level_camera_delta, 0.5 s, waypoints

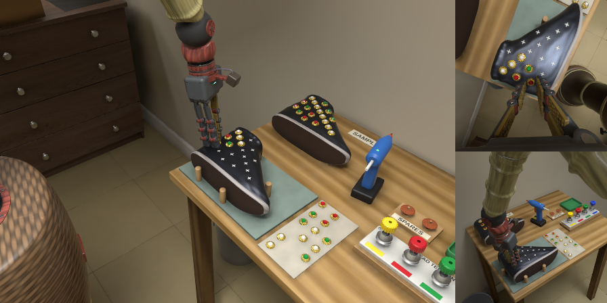R -35 591 794, 13 99 -10, -44 -3 -90, 24. Camera 694, 0 63 78, 100 0 0

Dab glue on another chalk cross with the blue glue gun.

R502478502499500498540
